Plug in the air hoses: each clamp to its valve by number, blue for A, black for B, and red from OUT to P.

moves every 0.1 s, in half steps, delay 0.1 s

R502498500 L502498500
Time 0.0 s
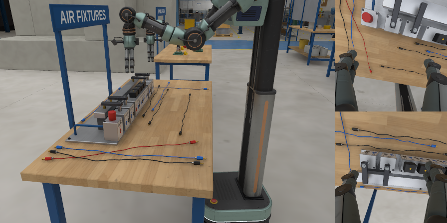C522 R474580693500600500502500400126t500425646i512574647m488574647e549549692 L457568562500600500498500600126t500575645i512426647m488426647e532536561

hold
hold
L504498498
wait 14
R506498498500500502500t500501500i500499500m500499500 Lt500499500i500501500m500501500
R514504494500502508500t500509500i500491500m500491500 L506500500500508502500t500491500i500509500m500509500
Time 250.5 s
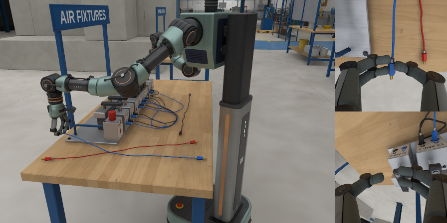C522 R477601715488592538452528417023t500479630i512519631m488520631e539592654 L380632515500600500484500401006t500514630i512492631m488489631e459572503

R504446500e496452504 L504444500t500489493m500510494e498454500
R504454502e496456502 L504452500e498458502
R502456502e498456502 L502456500t500488493i500509495m500511494e498460504
R502458502e498456500 L502456500e498458506
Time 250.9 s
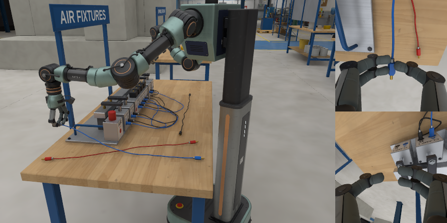C522 R478590715488592538452528417023t500479630i512519631m488520631e539582654 L380621515500600500484500401006t500513630i512492631m488490631e459562502

R502464500e502458498 L504462502t500487492i500510494m500512493e498462508
R504476500e504468498 L504474502e498470508
Lt500486491m500513492
hold
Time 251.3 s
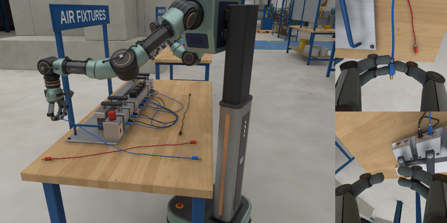C522 R478584715488592538452528417023t500479630i512519631m488520631e539574654 L380615515500600500484500401006t500513630i512492631m488490631e459554503

Lt500485490i500511493
hold
Lt500484489i500512493m500514491
B499498501
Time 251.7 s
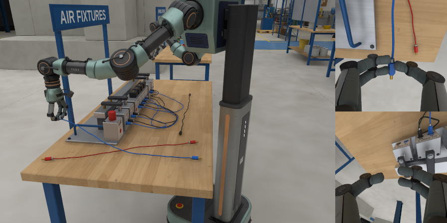C522 R478584715488592538452528417023t500479630i512519631m488520631e539574654 L380616515500600500484500401006t500513630i512492631m488490631e459554503

B497492508
Lt500483488i500513492m500515490 B493482520
B489470533
Lt500482487i500514491m500516489 B485459543
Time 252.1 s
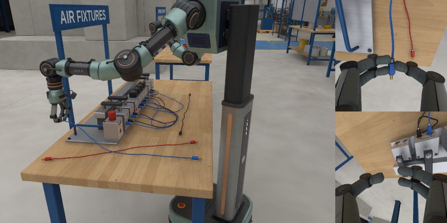C522 R476584714487592538456528415023t500479630i512519631m488520631e540574656 L386616511501600500487500401005t500513630i512492631m488490631e464554502

B482449552
B480441561
Lt500481486i500515491m500517489 B479438566
B479438567
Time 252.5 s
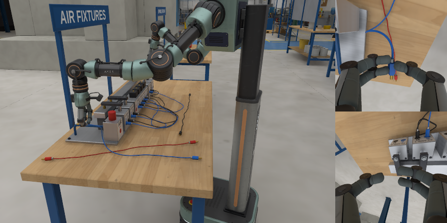C522 R475584713480592535469528409023t500479630i512519631m488520631e547574664 L418615498500600500503500400005t500513630i512492631m488490631e494554501

Lt500480485i500515490m500518488 B479436568
B480441563
Lt500479484i500516489m500518487 B482446558
B483453551
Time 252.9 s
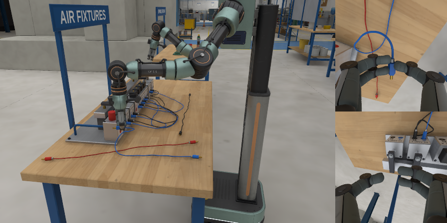C522 R472584710474592530487528405023t500479630i512519631m488520631e551574676 L457615489500600500522500402005t500513630i512492631m488490631e531554506

B486461542
Lt500478482i500517488m500519486 B490474529
B495485517
hold
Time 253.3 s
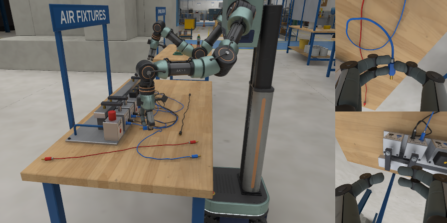C522 R471584709471592527498528404023t500479630i512519631m488520631e554574684 L481615487500600500533500405005t500513630i512492631m488490631e554554513

Lt500477481i500518488m500520485
hold
hold
Lt500476479i500519486m500521484
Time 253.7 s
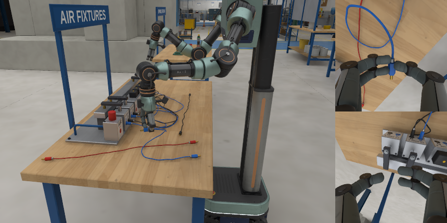C522 R470584708471592528498528404023t500479630i512519631m488520631e554574684 L480616486500600500533500406005t500513631i512492631m488490631e556554513

R506498506
hold
Lt500475478i500520486m500522483
hold
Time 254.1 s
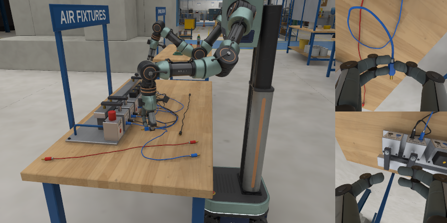C522 R471584708471592527498528404023t500479630i512519631m488520631e554574684 L481615486500600500533500406005t500513631i512492631m488490631e556554513

hold
hold
hold
L505496518500500502500
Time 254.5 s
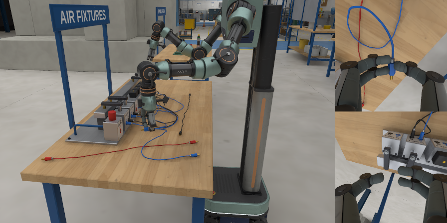C522 R471584708471592527498528404023t500479630i512519631m488520631e554574684 L481616486500600500533500406005t500513631i512492631m488490631e556554513

L507498536500500504500
L510500560498500508500
L513500584498500512500
L516502600500500514500
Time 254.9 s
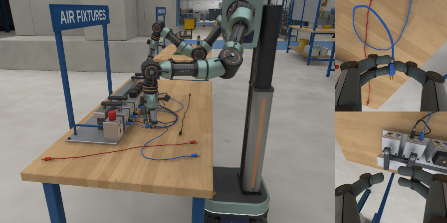C522 R470584708471592527498528404023t500479630i512519631m488520631e554574684 L482616495496600499533500406005t500513631i512492631m488490631e561555512

L516502606501500516500
L516502608501500516500
L516502608500500514500
L516502608500500514500
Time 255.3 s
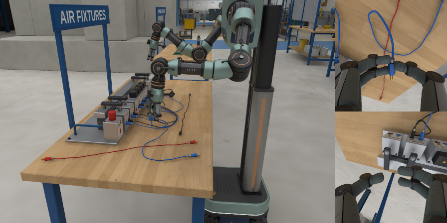C522 R471584708471592527498528404023t500479630i512519631m488520631e554574684 L484617517485599499533504406005t500513631i512492631m488490631e572558510

L514502604500498514500
L514504608501498516500
L516504606500500514500
L516502606500500514500
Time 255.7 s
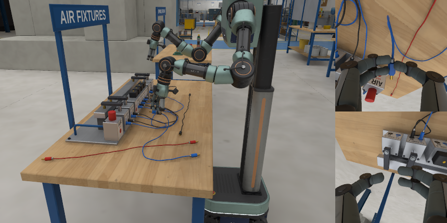C522 R471584708471592527498528404023t500479630i512519631m488520631e554574684 L487618539475597498533507406005t500513631i512492631m488490631e577567518

L514502606500500514500
L514502604500498514500
L513502594498498514500
L511502572498500510500
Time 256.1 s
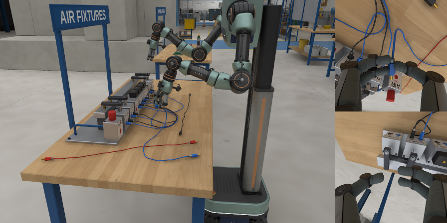C522 R471584708471592527498528404023t500479630i512519631m488520631e554574684 L489619560465594498533510406005t500513631i512492631m488490631e583582538

L508500548500500506500
L505500522
L502500506500500502500
hold
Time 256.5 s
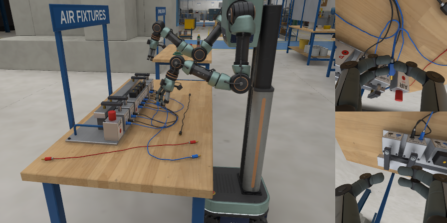C522 R471584708471592527498528404023t500479630i512519631m488520631e554574684 L490619569462592498533511406005t500513631i512492631m488490631e587588554

hold
hold
hold
hold
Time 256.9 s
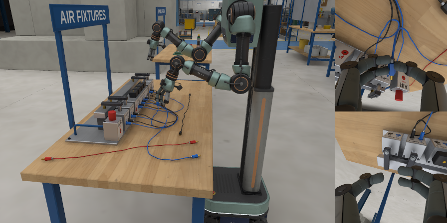C522 R471584708471592527498528404023t500479630i512519631m488520631e554574684 L490619568461592498533511406005t500513631i512492631m488490631e587588554

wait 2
Lt500475477i500519487 B500499497
L502498500 B500495488
B501488474
B502481460
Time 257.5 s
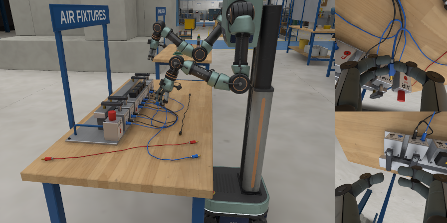C522 R472584712472592528496528404023t500479630i512519631m488520631e554574686 L488620571461592499531512406005t500513631i512492631m488490631e586588555

B502476447
B502472437
B501468429
B501466425
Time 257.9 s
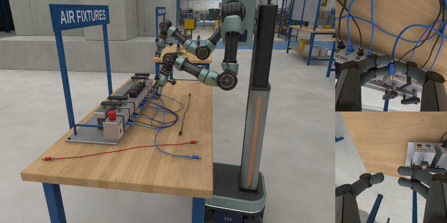C522 R488584744477592532481528406023t500479630i512519631m488520631e564574703 L481619603462592505515511402005t500513631i512492631m488490631e576588569

B501465421
B502465421
B501466424
B501468430
